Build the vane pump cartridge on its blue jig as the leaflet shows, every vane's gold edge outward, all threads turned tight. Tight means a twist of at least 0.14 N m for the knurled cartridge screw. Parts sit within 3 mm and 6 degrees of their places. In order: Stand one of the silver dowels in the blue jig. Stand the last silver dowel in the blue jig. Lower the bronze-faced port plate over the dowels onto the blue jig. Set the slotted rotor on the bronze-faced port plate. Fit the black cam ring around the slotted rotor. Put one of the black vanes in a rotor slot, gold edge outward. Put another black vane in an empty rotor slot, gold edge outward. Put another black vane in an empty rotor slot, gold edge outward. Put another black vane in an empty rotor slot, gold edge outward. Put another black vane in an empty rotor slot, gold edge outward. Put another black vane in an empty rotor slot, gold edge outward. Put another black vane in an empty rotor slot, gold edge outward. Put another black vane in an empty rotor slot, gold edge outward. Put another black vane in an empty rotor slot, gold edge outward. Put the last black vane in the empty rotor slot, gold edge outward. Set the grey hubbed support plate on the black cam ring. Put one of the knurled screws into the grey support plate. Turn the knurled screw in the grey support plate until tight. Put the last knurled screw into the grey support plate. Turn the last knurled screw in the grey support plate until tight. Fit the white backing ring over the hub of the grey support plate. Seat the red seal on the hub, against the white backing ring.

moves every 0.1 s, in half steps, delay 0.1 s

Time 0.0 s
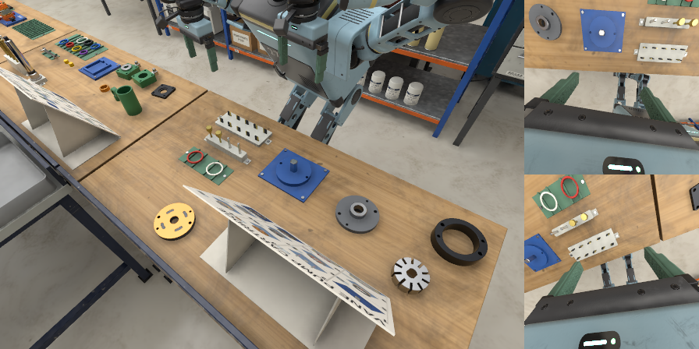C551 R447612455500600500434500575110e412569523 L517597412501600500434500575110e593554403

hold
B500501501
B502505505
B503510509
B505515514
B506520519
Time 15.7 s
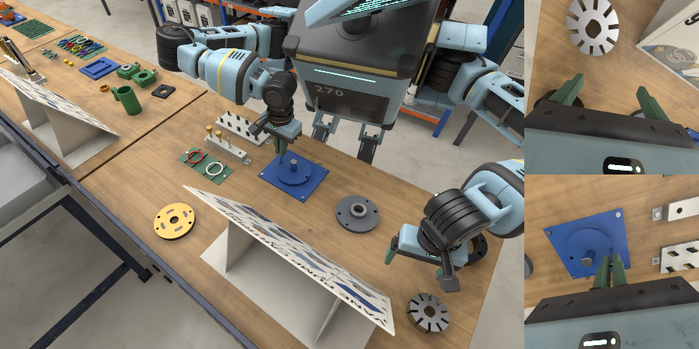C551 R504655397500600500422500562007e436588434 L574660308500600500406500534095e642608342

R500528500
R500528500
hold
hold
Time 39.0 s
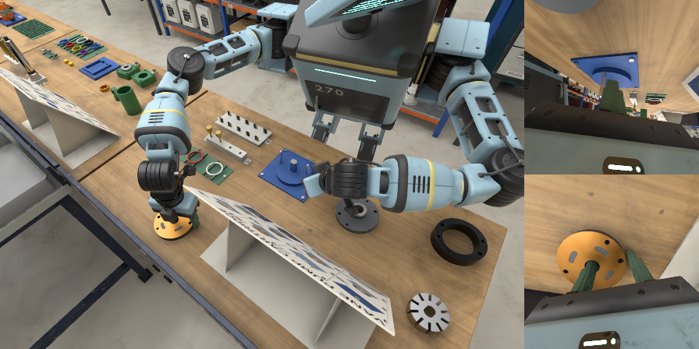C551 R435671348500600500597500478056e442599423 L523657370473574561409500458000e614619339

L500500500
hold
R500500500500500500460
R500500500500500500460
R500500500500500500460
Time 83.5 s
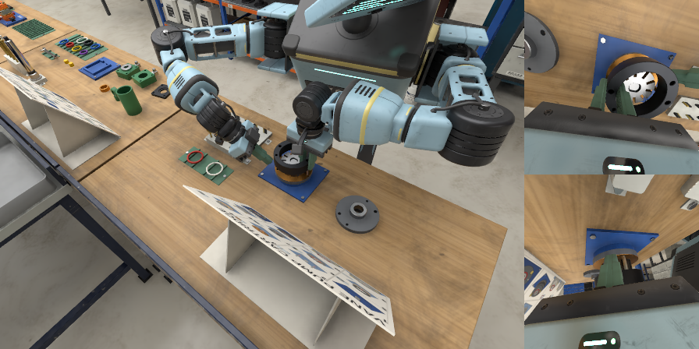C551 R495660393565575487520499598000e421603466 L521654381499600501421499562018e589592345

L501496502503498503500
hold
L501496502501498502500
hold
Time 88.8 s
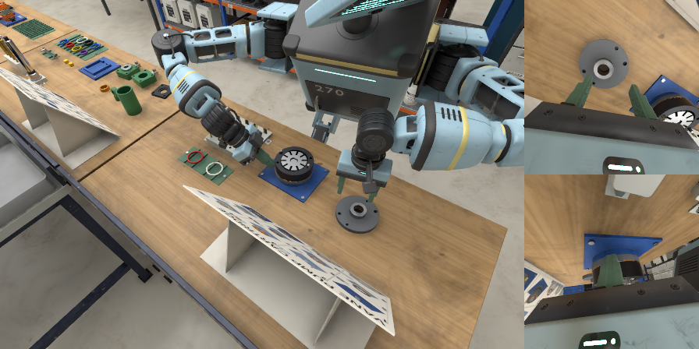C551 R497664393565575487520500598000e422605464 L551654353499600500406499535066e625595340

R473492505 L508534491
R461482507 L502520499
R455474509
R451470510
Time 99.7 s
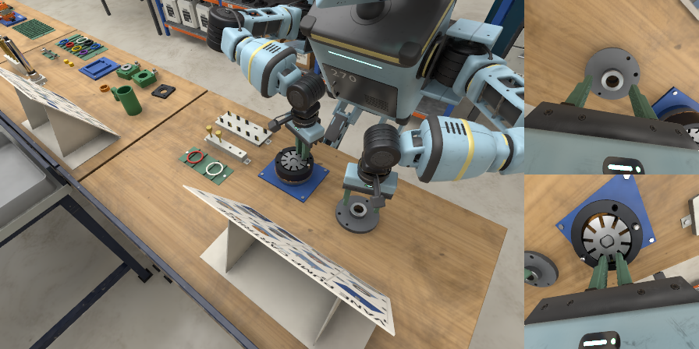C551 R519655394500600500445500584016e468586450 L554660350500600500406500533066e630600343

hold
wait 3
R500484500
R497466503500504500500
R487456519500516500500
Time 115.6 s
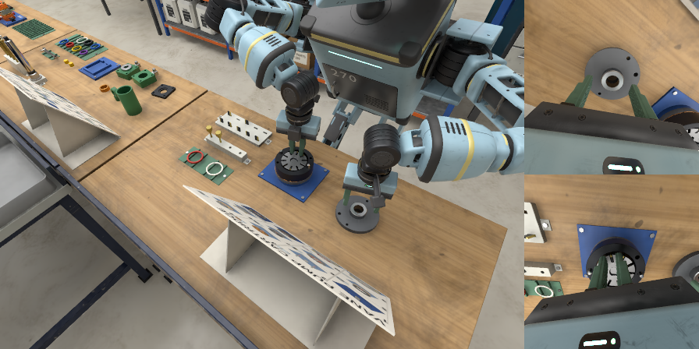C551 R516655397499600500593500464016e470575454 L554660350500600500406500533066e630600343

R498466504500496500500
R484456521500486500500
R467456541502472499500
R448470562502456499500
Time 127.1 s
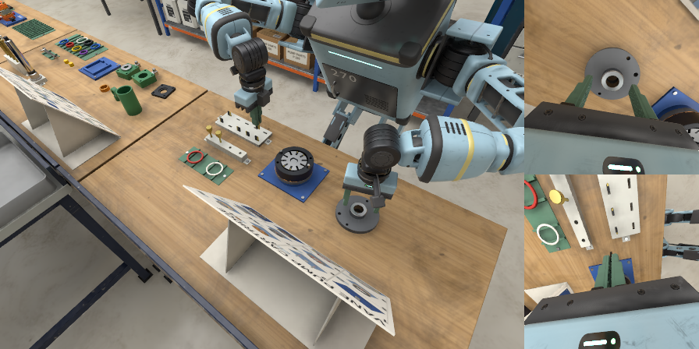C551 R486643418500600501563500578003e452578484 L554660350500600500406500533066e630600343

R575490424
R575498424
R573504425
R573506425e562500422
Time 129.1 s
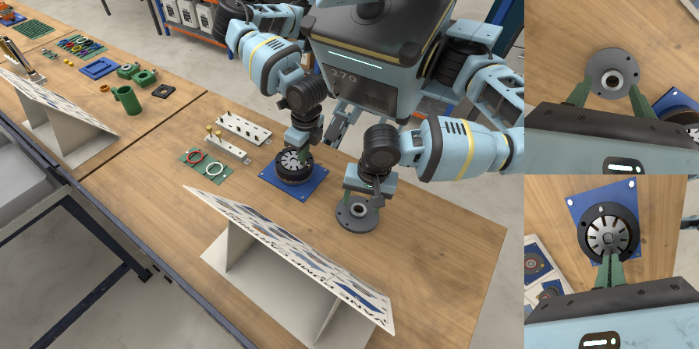C551 R519650385500600500563500578003e474580447 L554660350500600500406500533066e630600343

R500510500
R500510500
R500510500
R500510500
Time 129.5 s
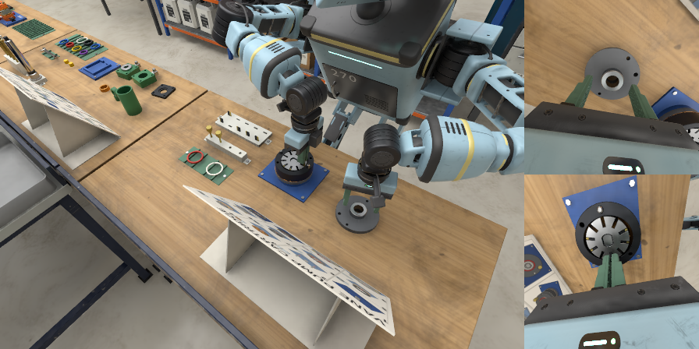C551 R519652385500600500562500578003e474581447 L554660350500600500406500533066e630600343

R500510500
R500510500
R500510500500500500513
R500510500
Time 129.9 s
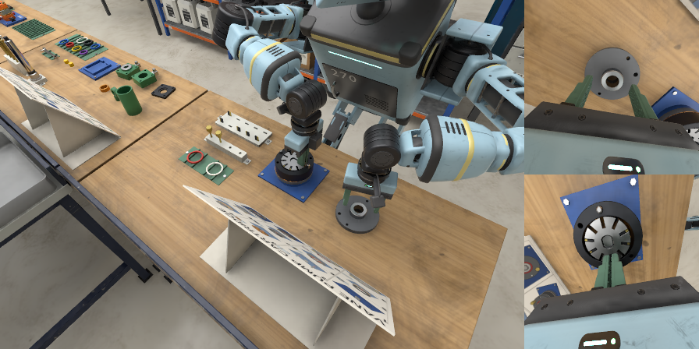C551 R519654385500600500562500578003e474582446 L554660350500600500406500533066e630600343

R500508500
hold
hold
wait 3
R500486500
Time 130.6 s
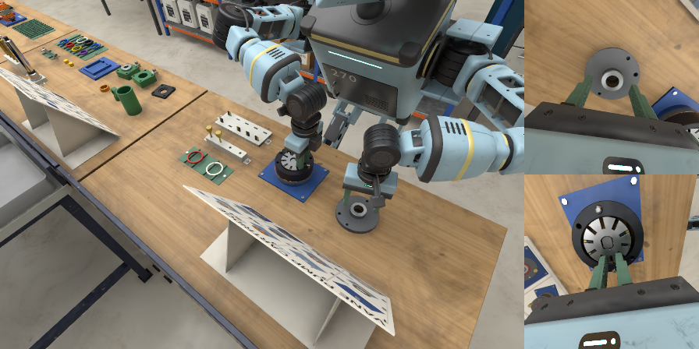C551 R519655385500600500562500578016e474583446 L554660350500600500406500533066e630600343

R497470503
R483456517
R466454534
R446468553e455474561
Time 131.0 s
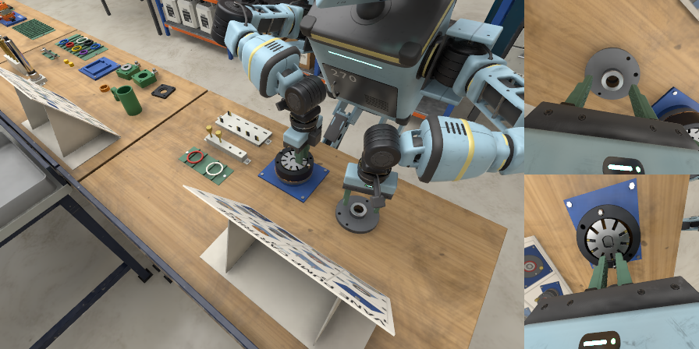C551 R517650387500600500562500578016e473581448 L554660350500600500406500533066e630600343

R432488568e445482575
R426498573
R426500573
R427504572
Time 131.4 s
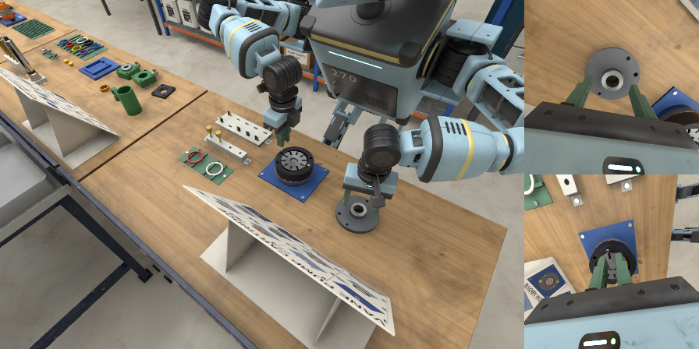C551 R504645400500600500562500578016e462577464 L554660350500600500406500533066e630600343

R428508573e457506589
R427514572
R427516572
R427518572
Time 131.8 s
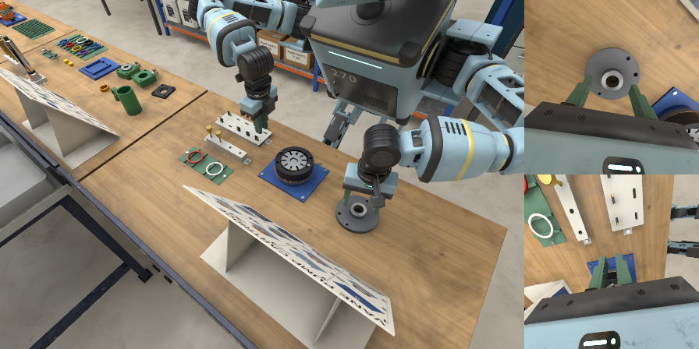C551 R488647416500600500562500578016e452579483 L554660350500600500406500533066e630600343

R426518573e478522595
R428516573
R428516573
R427516572
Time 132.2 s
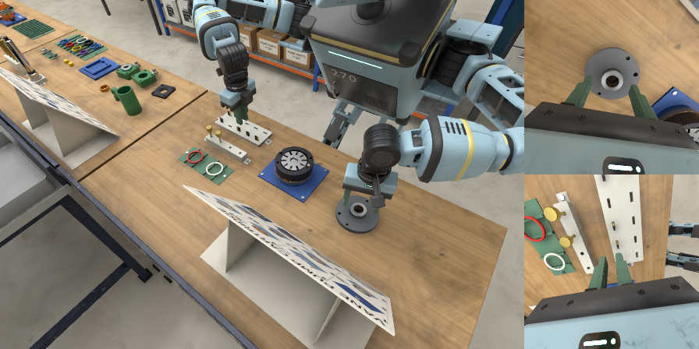C551 R474650430500600500563500578016e447585504 L554660350500600500406500533066e630600343

R429518570
R435522565e506530579
R444528555e507528562
R463538534e504524536
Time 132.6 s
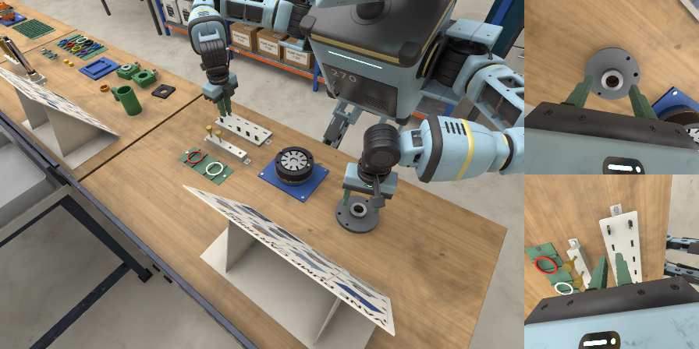C551 R458654445500600500562500578016e447593524 L554660350500600500406500533066e630600343

R481546518e502516514
R492544506
R498532501
R500520500
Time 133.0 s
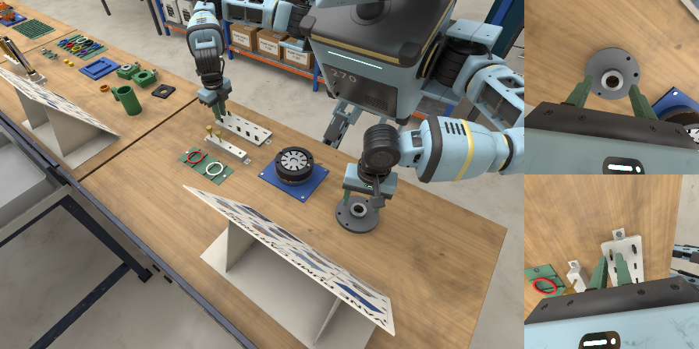C551 R451663452500600500562500578016e447597529 L554661350500600500406500533066e630601343

hold
hold
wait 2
R500500500500500500484
hold
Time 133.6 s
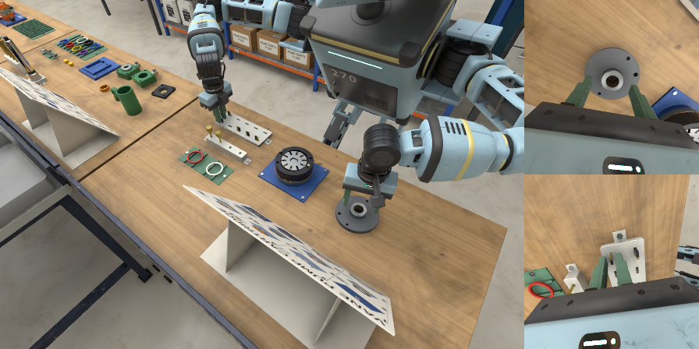C551 R451666452500600500563500578016e447598528 L554660350500600500406500533066e630600343

hold
hold
R500492500
R500478500
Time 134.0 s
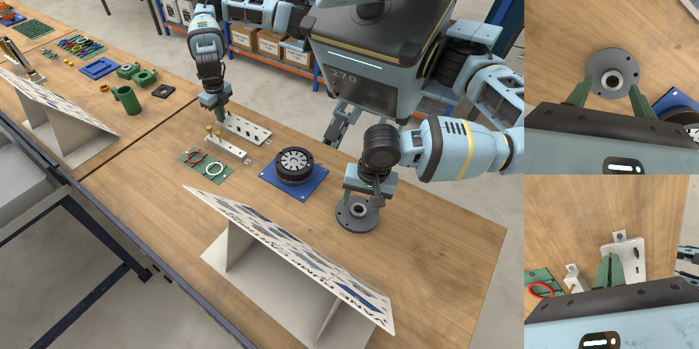C551 R451666452500600500562500578003e447598528 L554660350500600500406500533066e630601343

R503456497
R508436494
R520436478
R542452454e492478450
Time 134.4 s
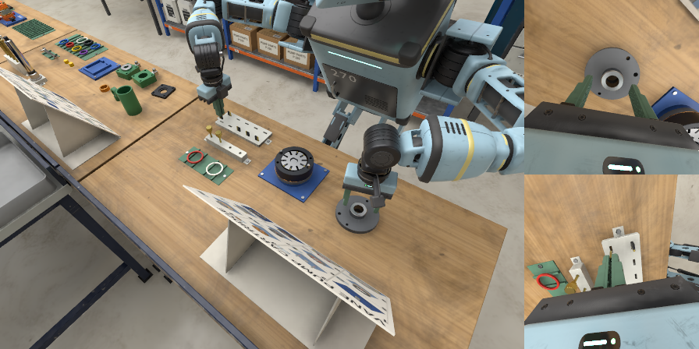C551 R452657452500600500562500578003e447595529 L554660350500600500406500533066e630601343

R561466436e491472427
R569476429
R570478428
R570480428
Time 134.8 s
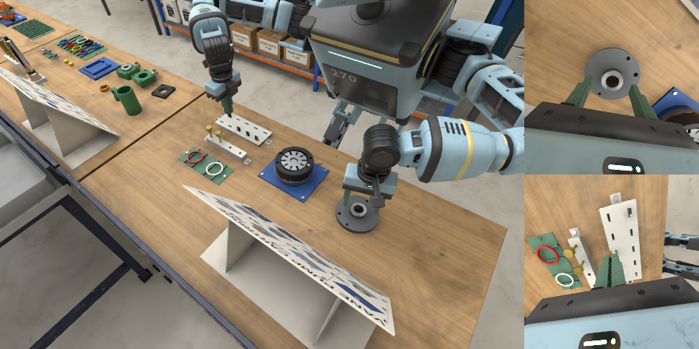C551 R464649439500600501562500578003e446589514 L554661350500600500406500533066e630601343

R569480426e512468409
R570480425e519464408
R570478428
R570480428
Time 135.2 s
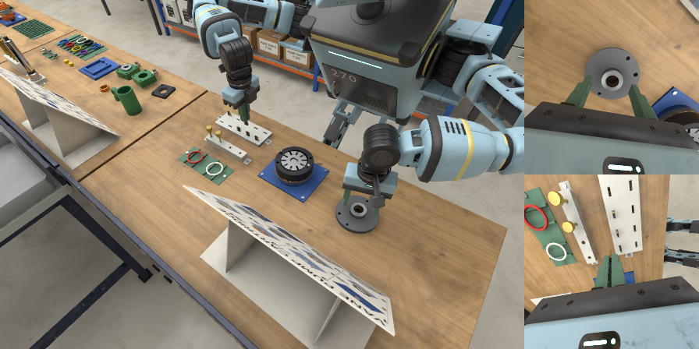C551 R477645425500600501562500578003e448582494 L554660350500600500406500533066e630600343

R570482428
R570486428
R569494429e546484417
R569502429
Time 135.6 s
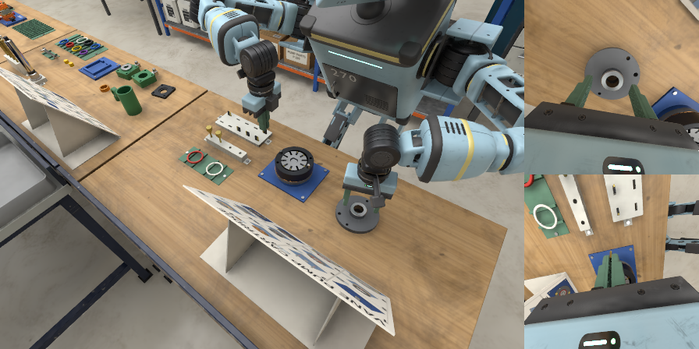C551 R494641408500600501563500578003e455579474 L554660350500600500406500533066e630600343

R555514441
R537530461
R517536480
R506536492
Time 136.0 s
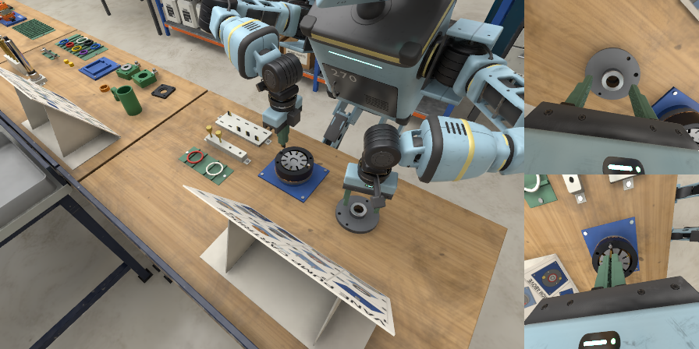C551 R505643396500600501562499578003e464579459 L554660350500600500405500533066e630600343

R502526499
hold
hold
hold
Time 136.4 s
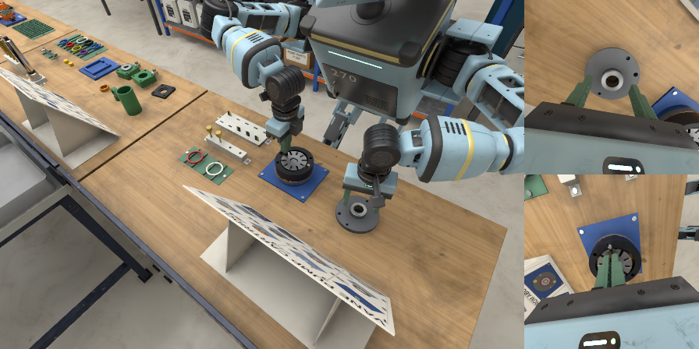C551 R507649394500600500562500578003e464582457 L554660350500600500406500533066e630600343

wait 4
R500502500
R500504500
R500508500
R500508500
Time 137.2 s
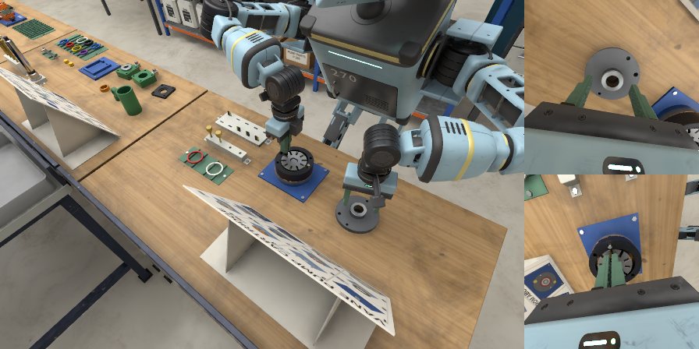C551 R507649394500600500562500578003e464582457 L554660350500600500406500533066e630600343

R500510500
R500510500
R500510500
R500510500
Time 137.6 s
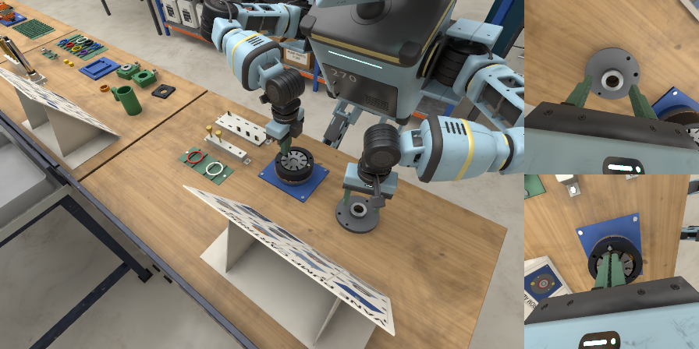C551 R507651394500600500562500578003e464583457 L554660350500600500406500533066e630600343

R500510500
R500510500
R500510500500502500513
R500510500
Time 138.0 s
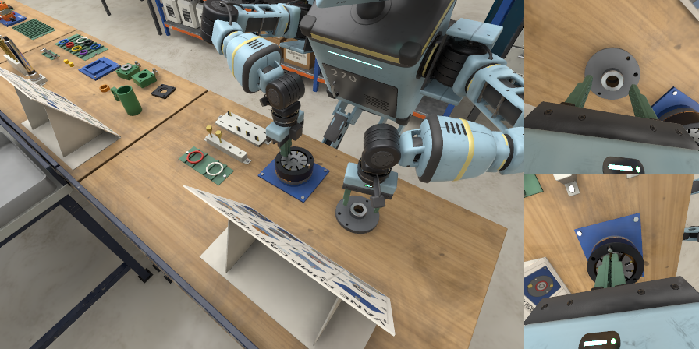C551 R507653394500600500562500578003e464584457 L554660350500600500406500533066e630600343

R500508500
hold
hold
hold
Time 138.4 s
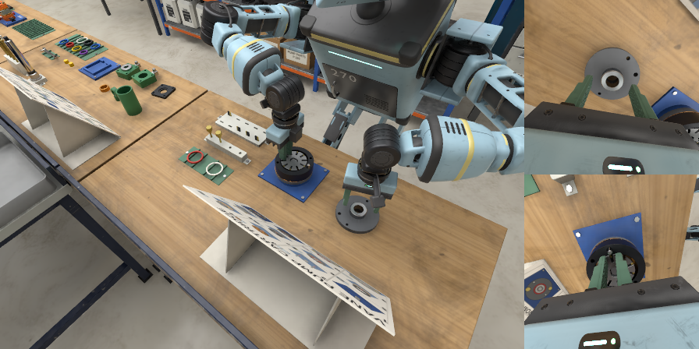C551 R507655394500600500563500577016e464585456 L554660350500600500406500533066e630600343

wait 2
R500484500
R498466504
R484454521e489470530
R468456545
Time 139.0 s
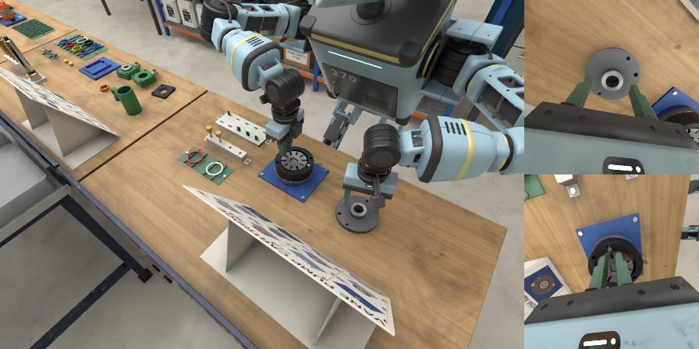C551 R507650395500600500563500578016e464583457 L554660350500600500406500533066e630600343

R452476567
R441500579
R437522584
R440534581500498500500e460516589
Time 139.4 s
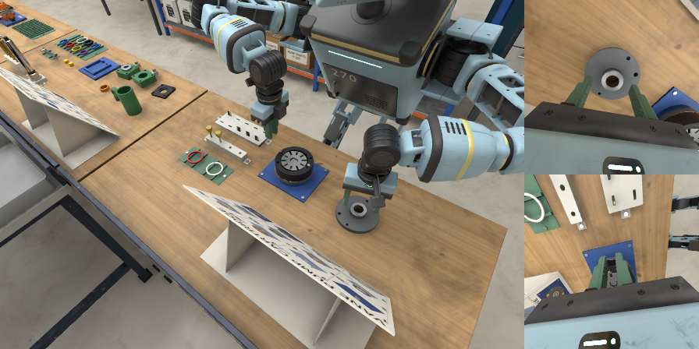C551 R495647410500600500563500578016e456580472 L554660350500600500406500533066e630600343

R447544571
R455548559
R471554540
R485554520
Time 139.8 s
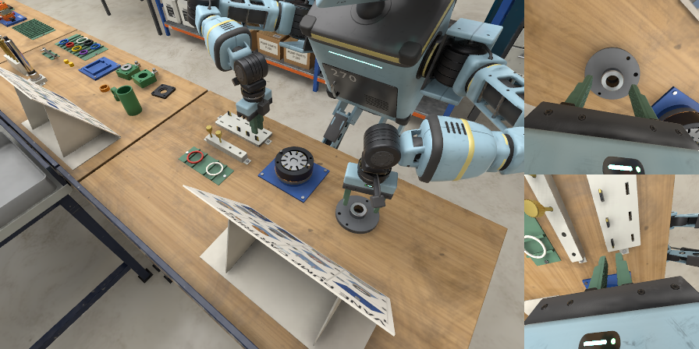C551 R485657424500600499563500578016e448585490 L554660350500600500406500533066e630600343

R495546507
R500536500
R500520500
R500506500
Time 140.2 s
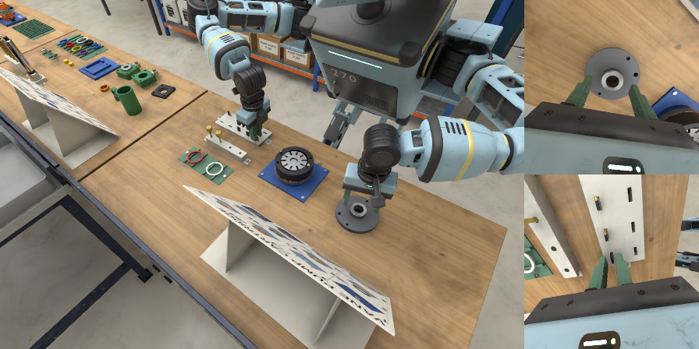C551 R484666426500600500562500578016e446591491 L554660350500600500405500533066e630600343

hold
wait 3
R503500500
hold
hold
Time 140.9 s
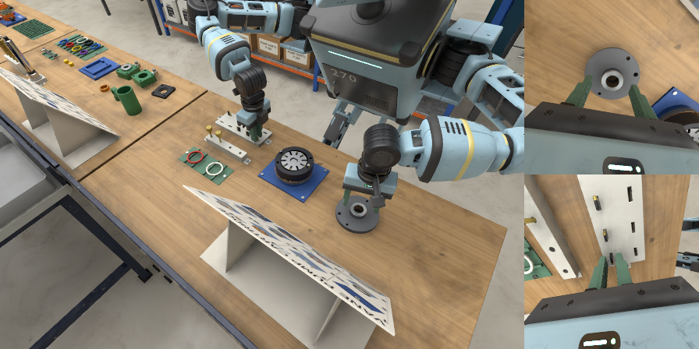C551 R484666426500600500562500578016e446591491 L554660350500600500406500533066e630600343

R500500500500500500484
hold
hold
hold
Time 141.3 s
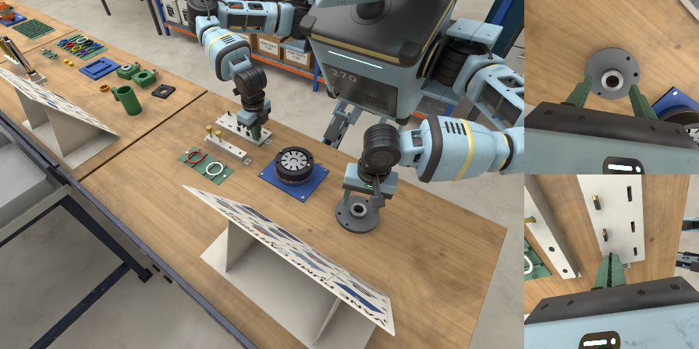C551 R484666426500600500562500578003e446591491 L554660350500600500406500533066e630600343

R500498500
R500486500
R500470500
R502448499500502500500e508468504
R506430492500504500500
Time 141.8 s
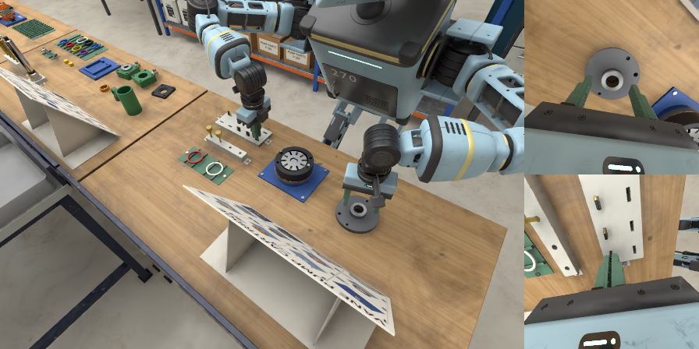C551 R484663426500600500562500578003e446590491 L554660350500600500406500533066e630600343

R521428469500512500500
R536436449500520500500
R545444436501526502500
R550452429500530500500e541462424
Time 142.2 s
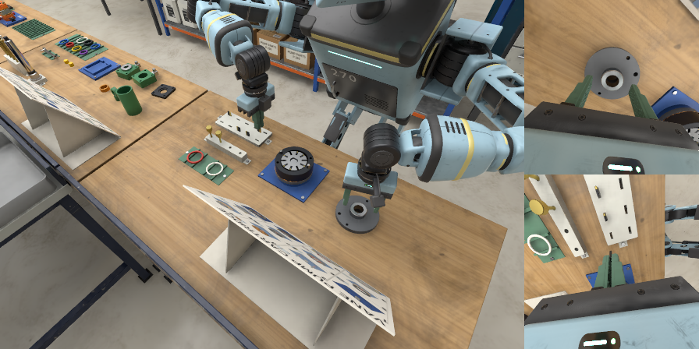C551 R488648420500600500569500572003e450582486 L554660350500600500406500533066e630600343

R553464424500532500500e545470420
R555478420500532500500e550478419
R557492418500532500500e554488418
R558500417497534500500e557494421
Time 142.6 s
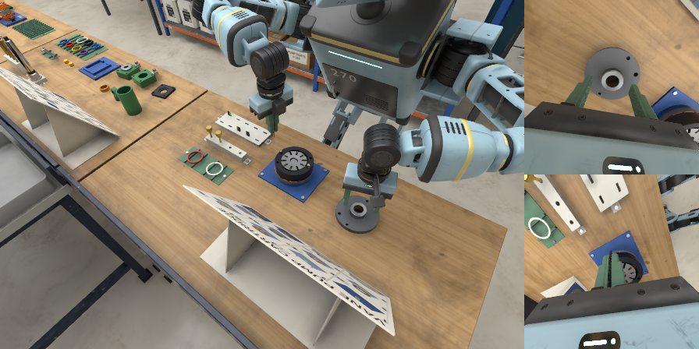C551 R500640404500600501584500554003e460575469 L554660350500600500405500533066e630600343

R555506420497532500500
R550510426498530501500
R537522448498522501500
R523534468499514498500
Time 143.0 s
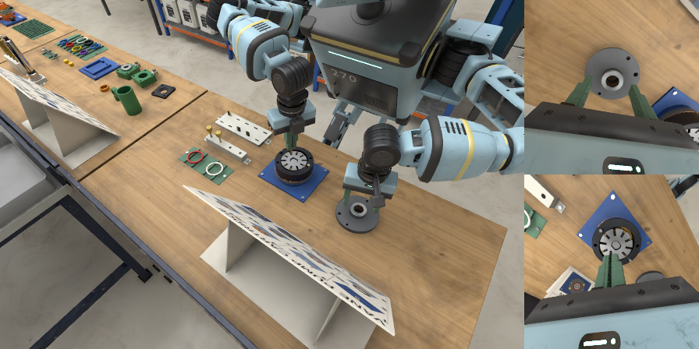C551 R512641387500600501595500532003e472575452 L554660350500600500406500533066e630600343

R508538485499506498500
R502532496
R500518500
hold
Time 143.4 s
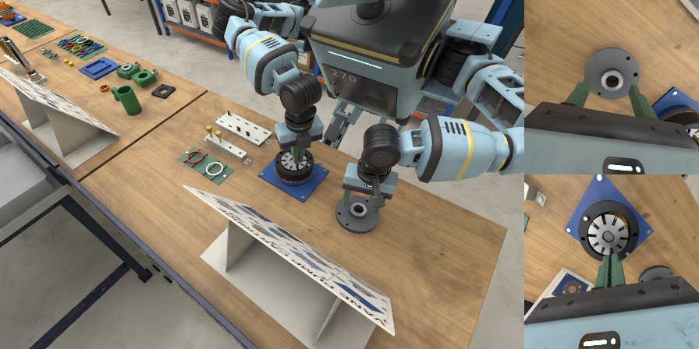C551 R515648382500600500596500526003e475579447 L554660350500600500406500533066e630600343

R500500500
hold
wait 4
R500502500500502500500
R500506500
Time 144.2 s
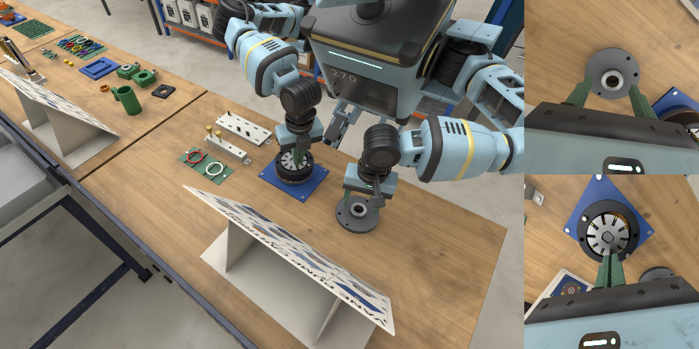C551 R515649382500600500596500526003e475580447 L554660350500600500406500533066e630600343

R500510500
R500510500
R500510500
R500510500
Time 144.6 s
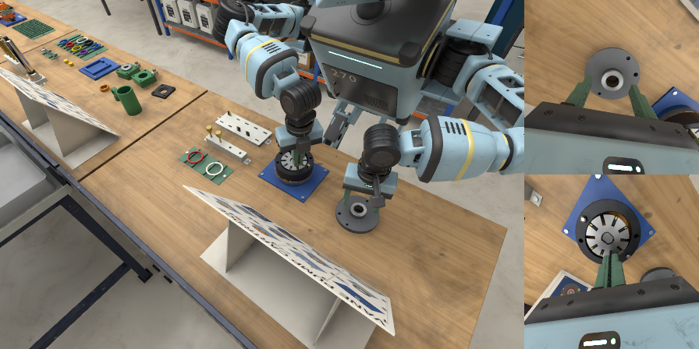C551 R515651382500600500597500526003e475580447 L554660350500600500406500533066e630600343

R500510500
R500510500
R500510500
R500510500500500500513
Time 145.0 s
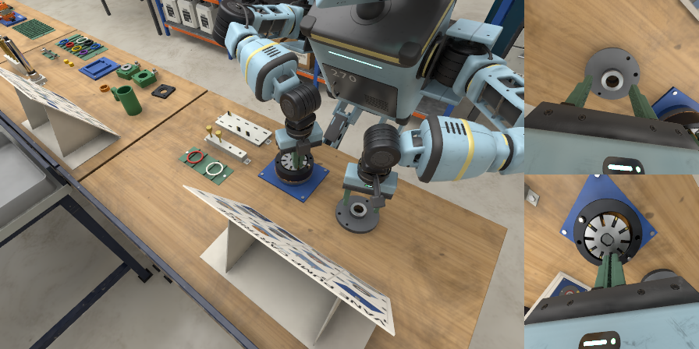C551 R515653382500600500597500526003e475581446 L554660350500600500406500533066e630600343

R500510500
R500508500
hold
hold
